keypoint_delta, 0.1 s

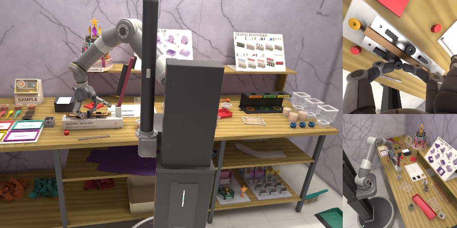R -431 646 1414, 11 99 12, 66 -16 73, 17, tips 0 -25 158, 30 125 156, 0 15 161, -30 124 157. Base. Camera 739, 3 40 92, 100 -7 0

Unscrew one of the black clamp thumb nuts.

R508500496503498515466503503t500504498i500495504m500496497r500495505 B500500500
